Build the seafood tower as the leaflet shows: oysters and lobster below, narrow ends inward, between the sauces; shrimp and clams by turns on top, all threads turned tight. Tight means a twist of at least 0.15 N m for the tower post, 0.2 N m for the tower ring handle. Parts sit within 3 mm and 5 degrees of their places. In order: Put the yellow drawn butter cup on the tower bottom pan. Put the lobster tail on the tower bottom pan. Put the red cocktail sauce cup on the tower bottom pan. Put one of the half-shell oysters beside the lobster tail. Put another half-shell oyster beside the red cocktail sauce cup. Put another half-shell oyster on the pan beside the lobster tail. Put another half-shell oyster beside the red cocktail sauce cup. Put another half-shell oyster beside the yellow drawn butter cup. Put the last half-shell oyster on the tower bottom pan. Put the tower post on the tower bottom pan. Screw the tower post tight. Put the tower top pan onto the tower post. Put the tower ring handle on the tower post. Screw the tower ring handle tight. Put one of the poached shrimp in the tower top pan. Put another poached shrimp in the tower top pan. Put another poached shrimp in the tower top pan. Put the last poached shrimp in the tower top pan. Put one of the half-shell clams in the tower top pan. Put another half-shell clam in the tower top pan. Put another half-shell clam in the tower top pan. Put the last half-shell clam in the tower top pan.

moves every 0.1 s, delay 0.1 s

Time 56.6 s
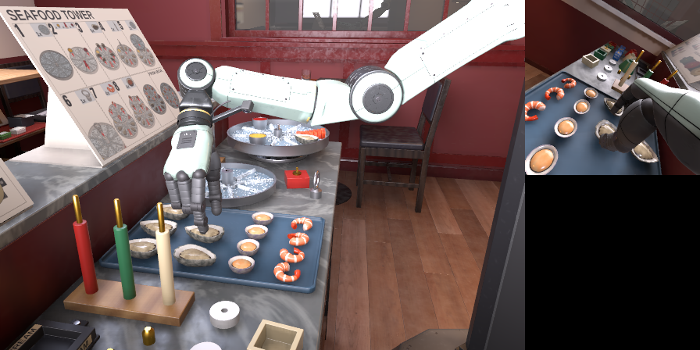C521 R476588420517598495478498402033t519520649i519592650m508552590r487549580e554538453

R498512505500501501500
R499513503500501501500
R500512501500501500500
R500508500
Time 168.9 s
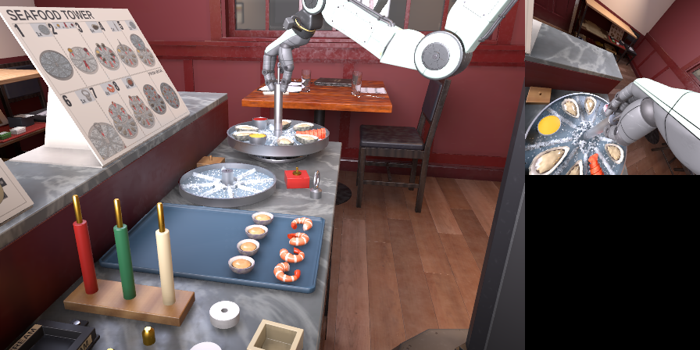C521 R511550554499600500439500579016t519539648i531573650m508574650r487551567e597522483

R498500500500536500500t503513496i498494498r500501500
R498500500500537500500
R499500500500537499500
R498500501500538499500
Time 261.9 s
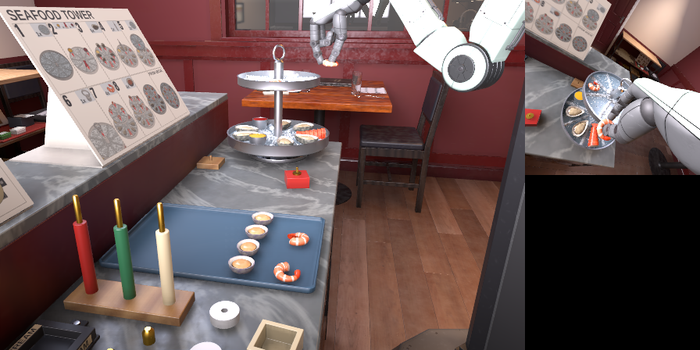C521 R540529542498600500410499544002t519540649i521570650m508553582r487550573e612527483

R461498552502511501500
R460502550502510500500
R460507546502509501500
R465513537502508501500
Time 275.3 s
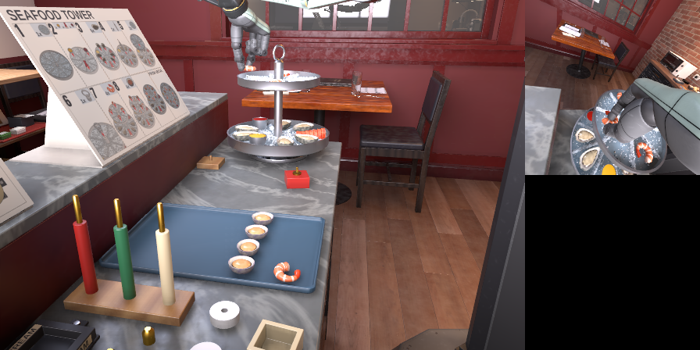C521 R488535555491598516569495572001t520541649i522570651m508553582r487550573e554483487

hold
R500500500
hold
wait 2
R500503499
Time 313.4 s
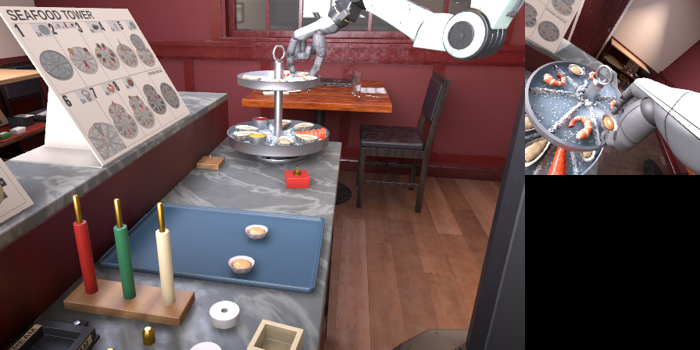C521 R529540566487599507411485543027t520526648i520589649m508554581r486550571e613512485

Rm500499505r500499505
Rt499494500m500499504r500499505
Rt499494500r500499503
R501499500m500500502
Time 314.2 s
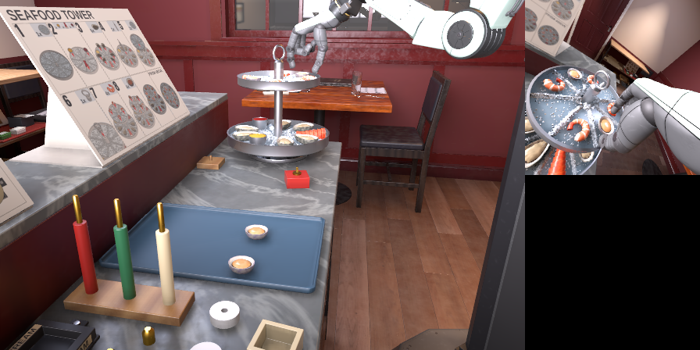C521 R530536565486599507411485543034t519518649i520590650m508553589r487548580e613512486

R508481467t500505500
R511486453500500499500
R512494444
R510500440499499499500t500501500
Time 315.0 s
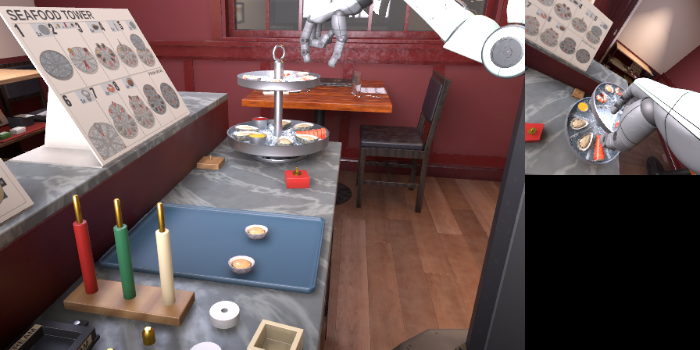C521 R537529525489599505410487542030t519522649i520590650m508553589r487548580e626519462

R495516440499491499500
R492517441499490499500
R489518443498489499500
R485520444498487499500
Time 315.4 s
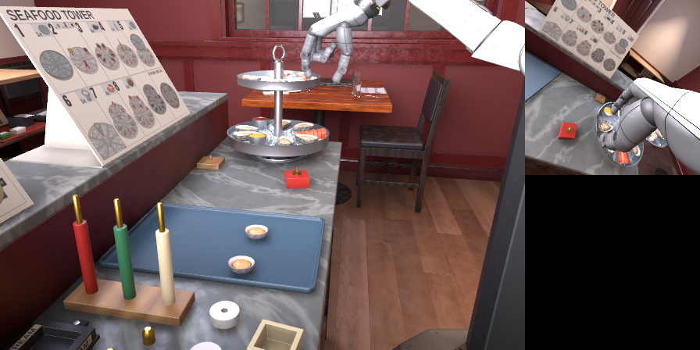C521 R535535499490599504406489531030t519522649i520590650m508553589r487548580e637520452

R481521445499485499500
R479522446499484499500
R476522449499484499500
R473522451499483499500
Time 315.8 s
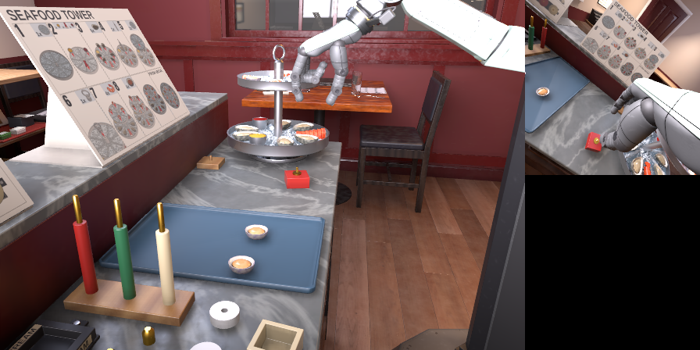C521 R528544475492600502401492511030t519522649i520590650m508553589r487548580e640520452

R470523452499481499500
R468524454499480499500
R466524457499480499500
R464524459499480500500
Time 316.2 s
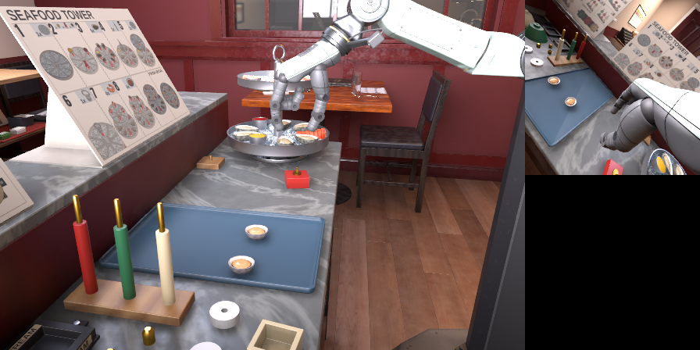C521 R515555453495600500402495483030t519522649i520590650m508553589r487548580e630520453

R463525460499479500500
R463525463499479500500
R464523468499481500500
R467522472499483500500
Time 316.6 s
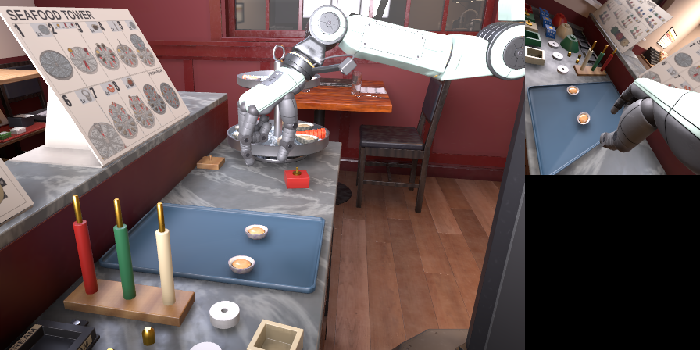C521 R500566436497600499411496454030t519522649i520590650m508553589r487548580e612517453

R471521476499484501500
R475520480500486501500
R477520484500488501500
R482518488499491500500
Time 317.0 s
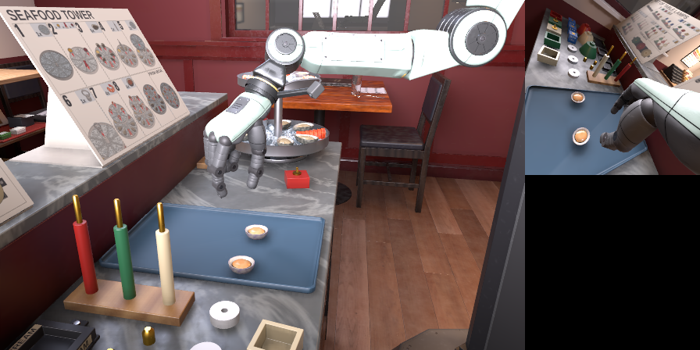C521 R487575425498600498425497434030t519522649i520590650m508553589r487548580e593511452

R488516492499494500500
R493511496500497501500
hold
hold
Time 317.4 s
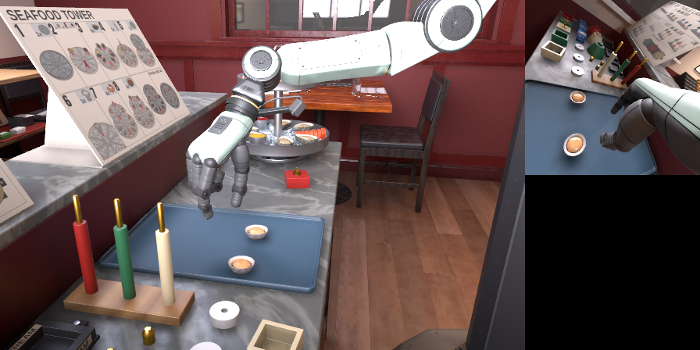C521 R482583421499600498432497426030t519522649i520590650m508553589r487548580e583505451

hold
hold
hold
hold
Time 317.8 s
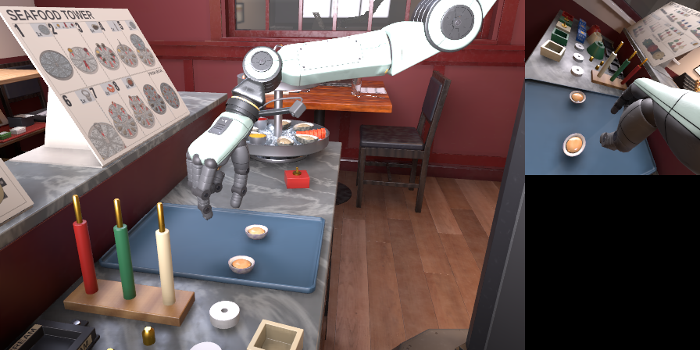C521 R482583421498600498432497427030t519522649i520590650m508553589r487548580e583505451

R505503501
R510505502
R518508504
R524510505
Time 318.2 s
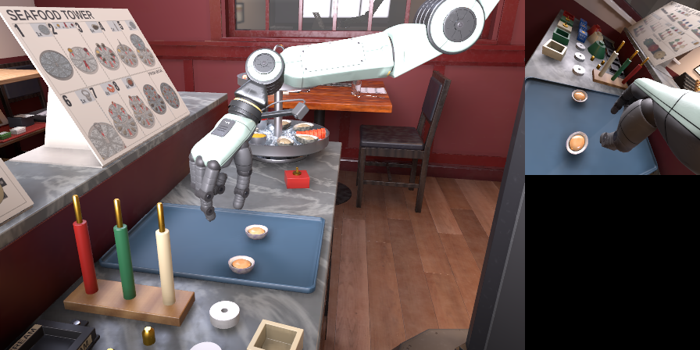C521 R483584421498600498432497427030t519522649i520590650m508553589r487548580e585506451

R526511506500499500500
R524510505
R518512504
R511515502
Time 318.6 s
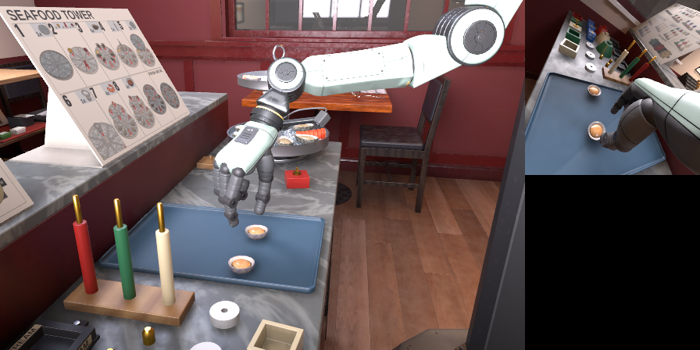C521 R494588424498600498433497426030t519522649i520590650m508553589r487548580e596512452

R505515501
R501513501
R500509500
R500505500
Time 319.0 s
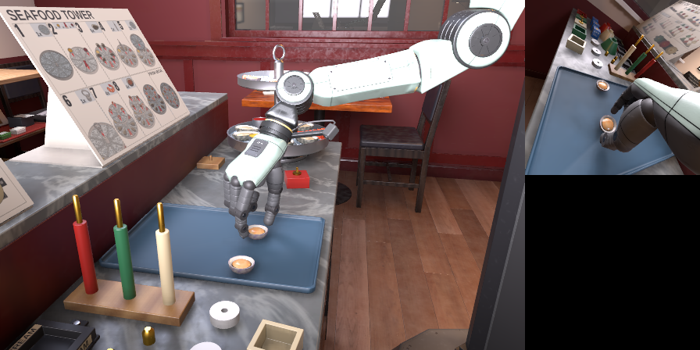C521 R497594424498600498433497426030t519522649i520590650m508553589r487548580e597512452

hold
hold
Rt500502500i499499500
Rt500505500i499495500
Ri500495500
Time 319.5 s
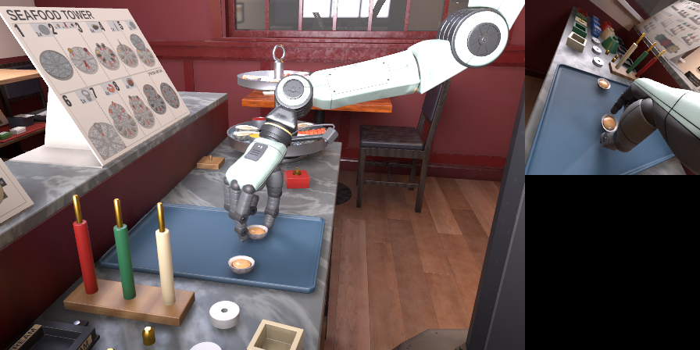C521 R497596424498600498433497426029t519523649i520590650m508553589r487548580e596512452

Rt500505500i500495500
Rt500504500i500495500
Rt500504500i500495500
Rt500501499i500497499
Rt501505499i501494499m500500498r500500498
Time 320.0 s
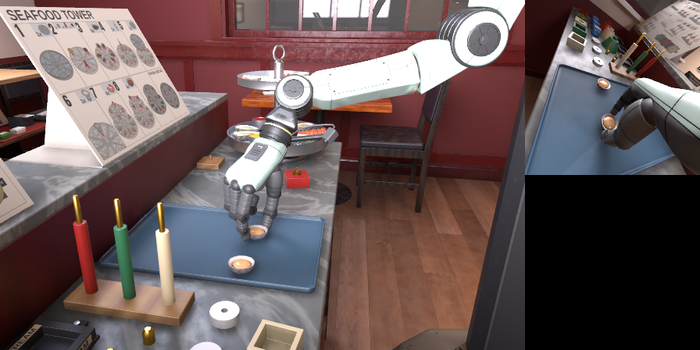C521 R497596424498600498433497426021t519528649i520584650m508553589r487548580e597512452

Rt501507498i501493498m500500496r500500496
Rt501508499
Ri501493499m500500496r500500496
Rm500500496r500500497
Rm500500496r500500497
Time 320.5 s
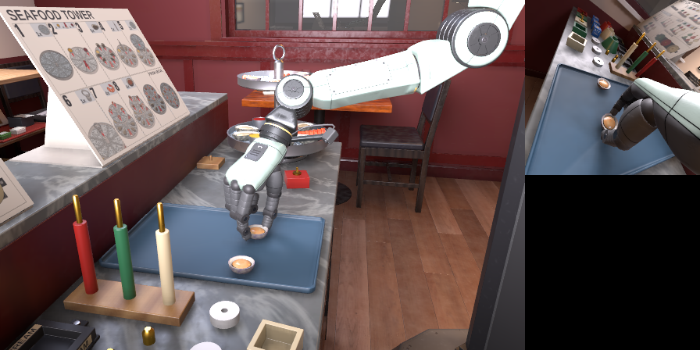C521 R497596424498600498433497426020t520528649i520583650m508553585r487548576e597512452

R500499500m500500496r500501497
R500493500
R500486501500501500500m500500496r500501497
R502475508500503500500
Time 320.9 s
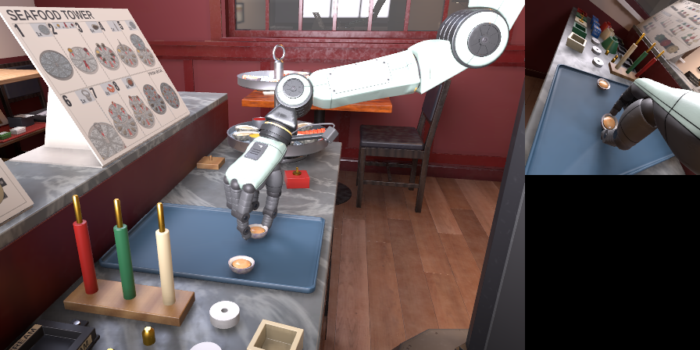C521 R497594424498600498433497426020t520529649i520583650m508553580r487549572e597512452

R504467517500506500500m500501497r500501497
R507463528499508501500t501508499i501492499m500501498
R509461538499509501500
R510462544499510500500r500501499
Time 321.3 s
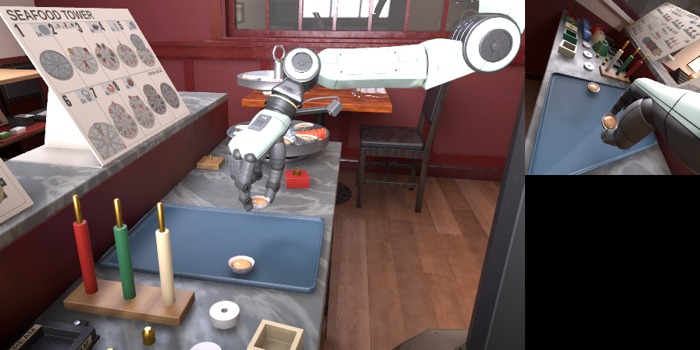C521 R499581432496600497427496432020t520529649i520582650m508554576r487550568e605515454

R511465547499510500500
R511468549499510500500
R511470550500510501500
R512471551500510501500
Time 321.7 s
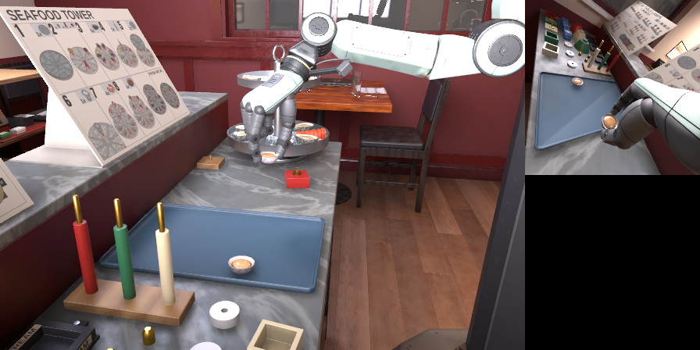C521 R503565452495600496417493444020t520529649i520582650m508554576r487551567e613517458

R512472552500510500500
R512473552500510500500
R512474552500510501500
R512475553499510501500
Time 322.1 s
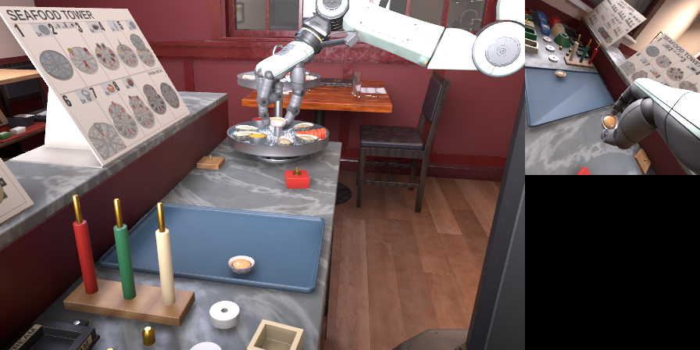C521 R509553474492600496410491457019t520529649i520582650m508554576r487551567e615518461

R512476554500510501500
R512477555500510501500
R512478555500510501500
R512480555500510501500
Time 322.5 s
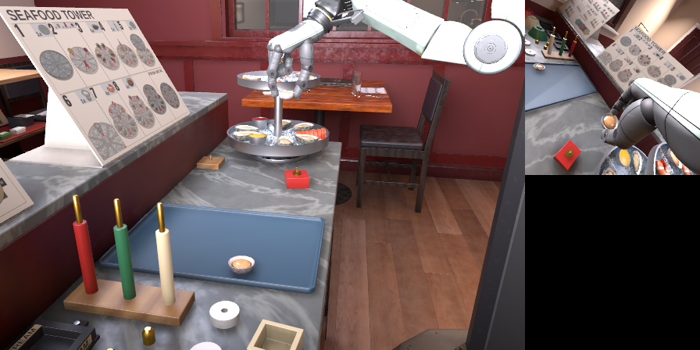C521 R514542497489599496405488471019t520529649i520582650m508554576r487551567e615517467

R512482556500510501500
R513485555500510501500
R512489553501509501500
R510497544501508501500
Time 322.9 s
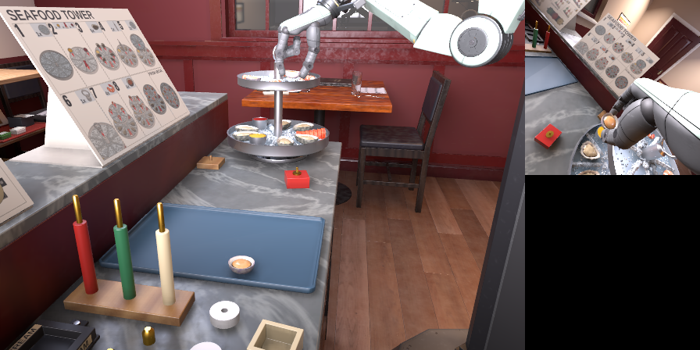C521 R519534522486599497402486486019t520529649i520582650m508554576r487551567e613514476

R508503532501506501500
R505507518501504500500
R502509508
R500506502500501500500
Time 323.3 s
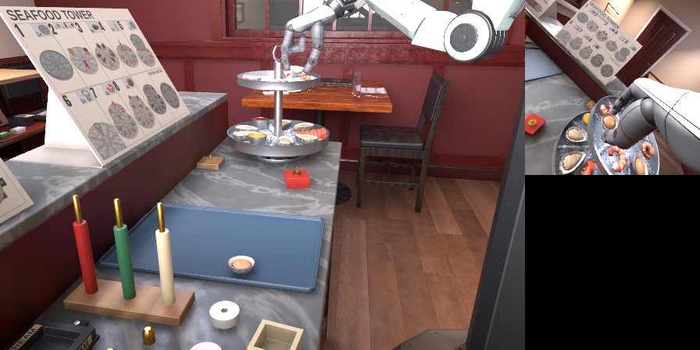C521 R523534537485599499401485495019t520529649i520582650m508554576r487551567e613513482

hold
hold
hold
hold
R500503499501500500500
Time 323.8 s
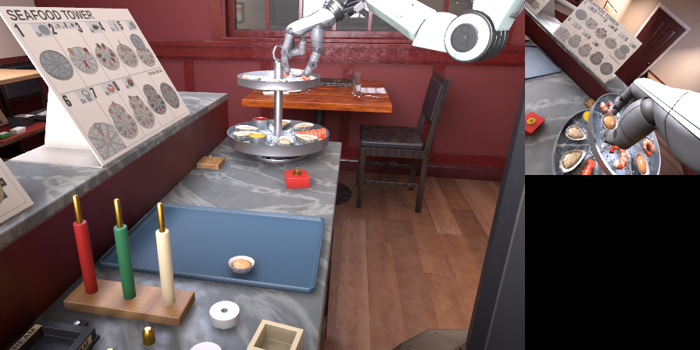C521 R523536537485599499401484496019t520529649i520582650m508554576r487551567e613513481

R500506500
R501509500
R501510500
R500509500
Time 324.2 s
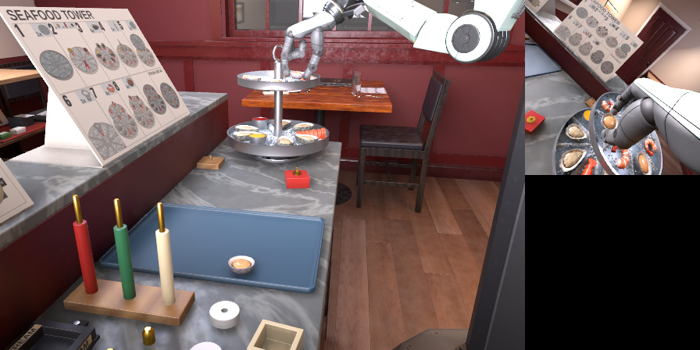C521 R523538537485599500401485496019t520529649i520582650m508554576r487551567e613513481

R500505500t500506499i500494499
R499502500t500502500i500498500
R498501500t500499500i500501500
hold
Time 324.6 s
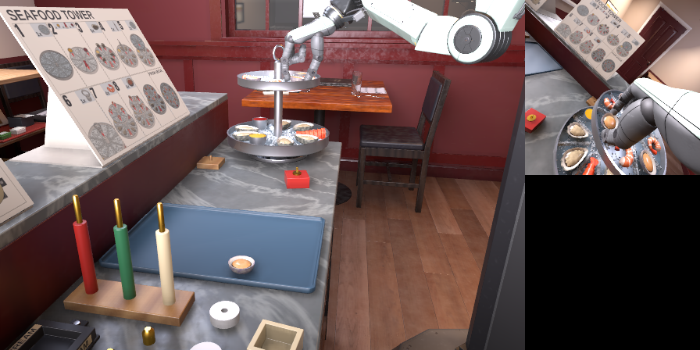C521 R523541537485599500401485496020t520529649i520583651m508554576r487551567e614514480

Rt500501500i500499500
Rt500501500i500499500
R501501500t500499500i500501500
R502500500t500495500i500505500m500500501r500500501
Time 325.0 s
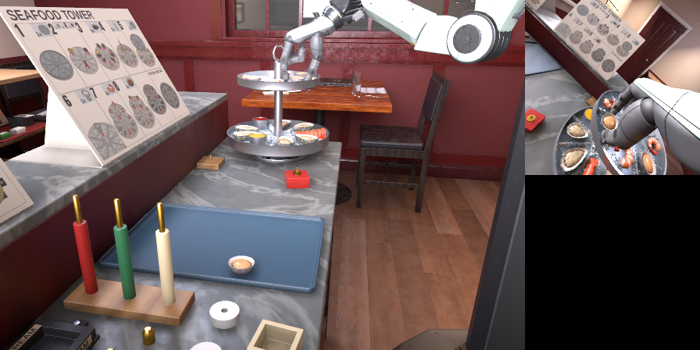C521 R523541537485599500401485496022t520528649i520584651m508554576r487551567e614514480

R502498500t500492500i500508499m500499506r500498506
R501495500t500491499i500505499m500498509r500499506
R500492500t500493499i500502499m500498509r500499506
Rt500494500i500499500m500500507r500499506
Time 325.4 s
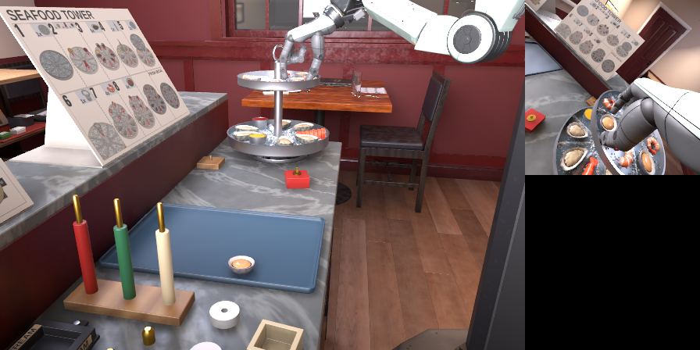C521 R523540537485599500401485496029t520524649i520590650m508552581r487550572e614514480

Rr500499505
Rm500501503r500499504
hold
R501499499t501498501
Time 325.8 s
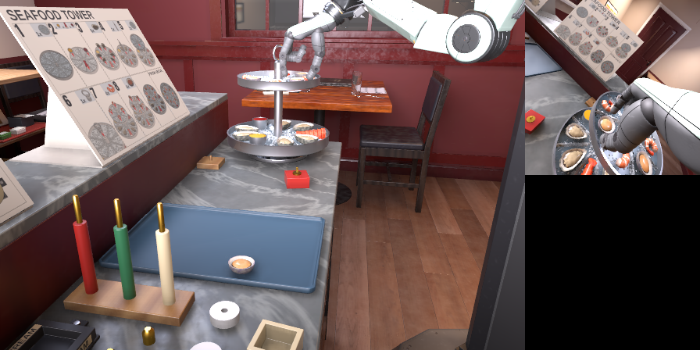C521 R523538537485599500401485496031t519520648i520590650m508552589r487549579e613513481

R500494499
R499488496500499500500
R496486487500498500500t501501500
R492489476500496499500t500504500
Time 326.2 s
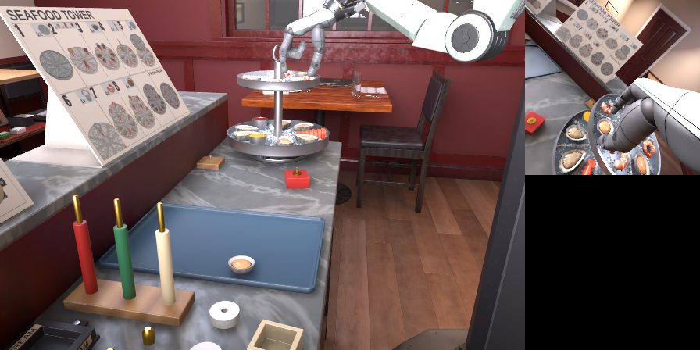C521 R523535536485599500401485495033t520519649i520590650m508553589r487548579e613513481

R487496462500495499500
R483503450500493499500
R481510443500492499500
R481514442500492499500
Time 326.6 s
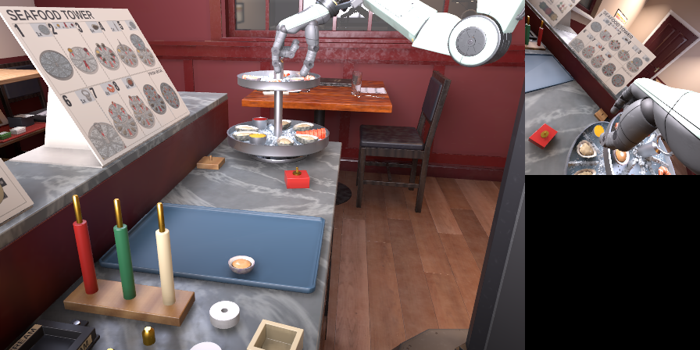C521 R517534518487599499402486486030t520522649i520590650m508553589r487548579e612515476

R481516442500492499500
R481517444500492499500
R481519444500492499500
R481520444500492499500
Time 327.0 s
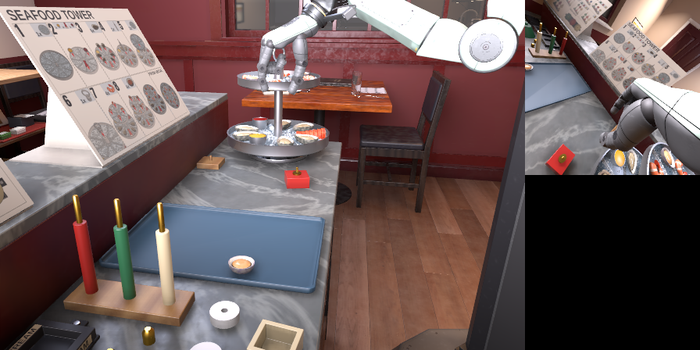C521 R508542493489599498404489474029t520523649i520590650m508553589r487548579e613516467

R481521444500492499500
R481522444499492499500
R482522444499492499500
R481522445500491500500
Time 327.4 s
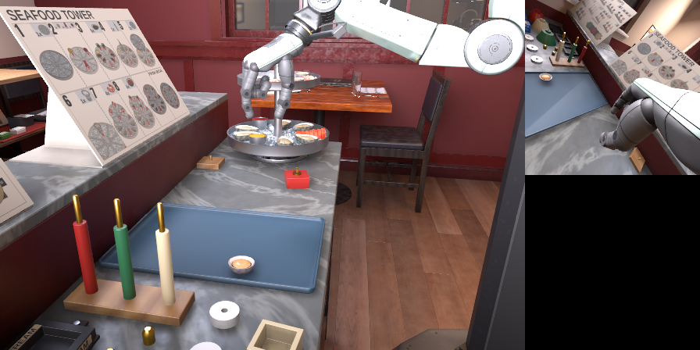C521 R500551468492600497408492463029t520523649i520590650m508553589r487548579e611517461

R481522445500491500500
R481523445500492500500
R481524445500492500500
R481523445500492500500
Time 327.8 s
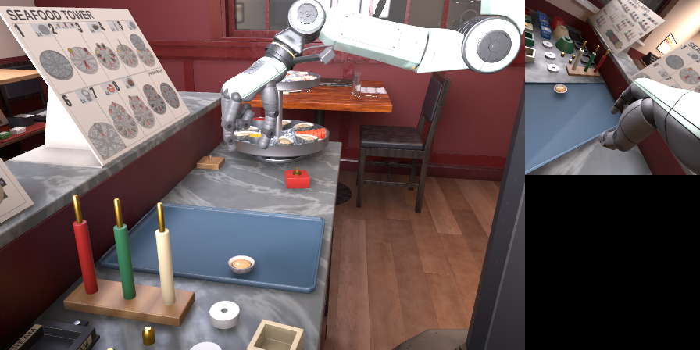C521 R492562443494600497413494451029t520523649i520590650m508553589r487548579e605515456

R481523445500492499500
R481524446500492499500
R482523448500493500500
R483522450500493500500
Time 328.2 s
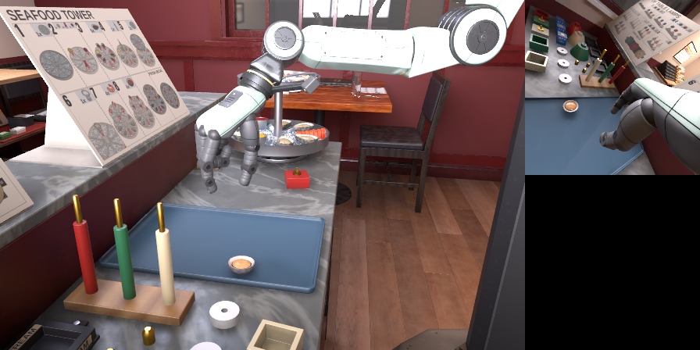C521 R484572419497600498420496440029t520523649i520590650m508553589r487548579e594511450

R484520455500493500500
R486518461500494500500
R488515468500495500500
R491510476
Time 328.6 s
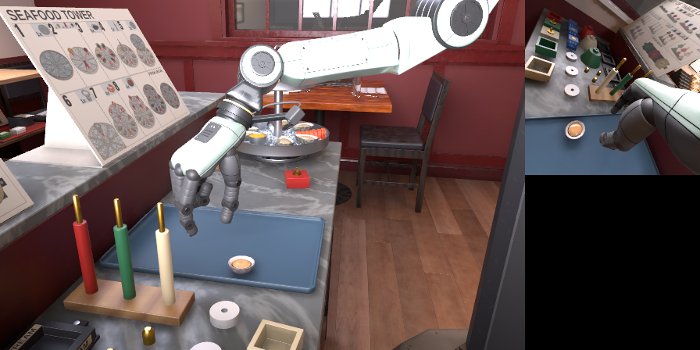C521 R478581400498600499426498433029t520523649i520590650m508553589r487548579e581503442

R494506485499498501500
hold
hold
hold
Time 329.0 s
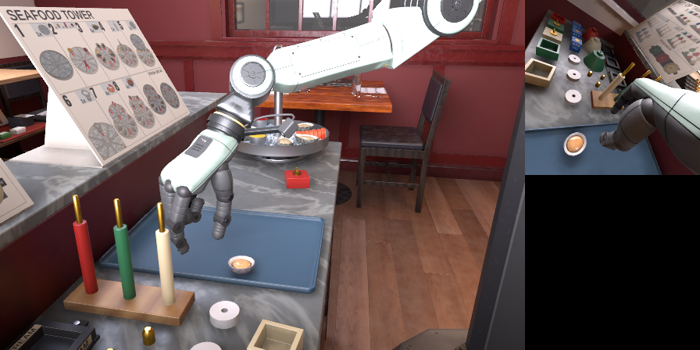C521 R476584394498600498428497431029t520523649i520590650m508553589r487548579e574498438

hold
R499500500
hold
hold
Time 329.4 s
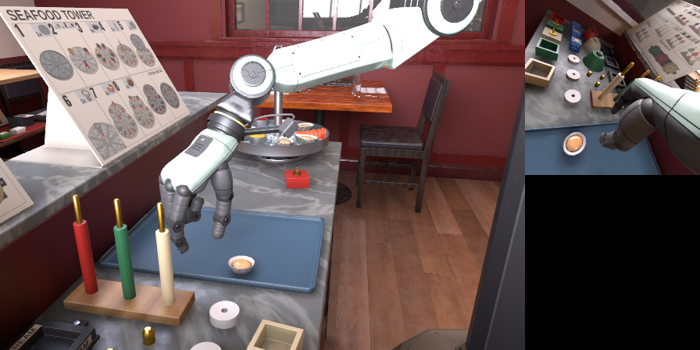C521 R476583394498600498428497431029t520523649i520590650m508553589r487548579e574498438

hold
R505502501
R511505501
R518508502
R524509503
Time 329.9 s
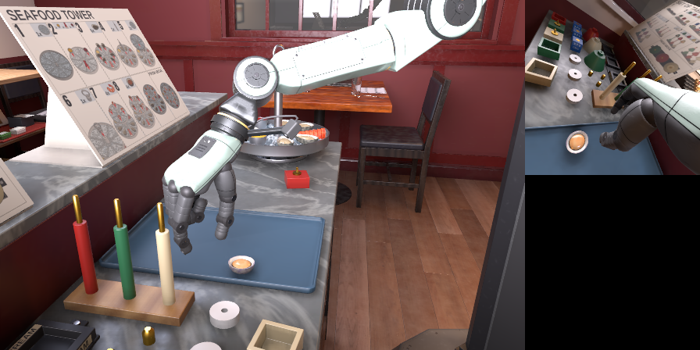C521 R478584395498600498428497431029t520523649i520590650m508553589r487548579e576500439

R527510504
R524510504
R518512503
R511514501
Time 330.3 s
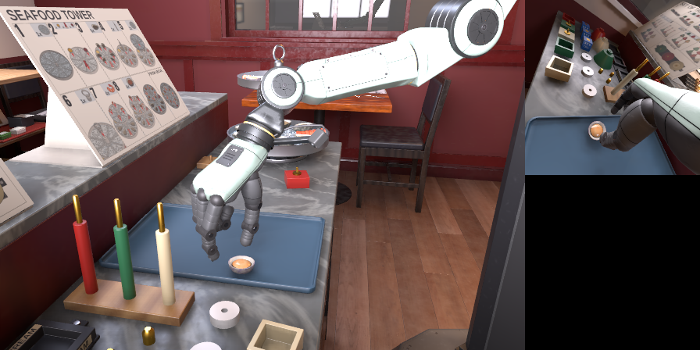C521 R488588396497600498428497431029t520523649i520590650m508553589r487548579e588507441

R505514500
R502513500
R500509500
R500505500
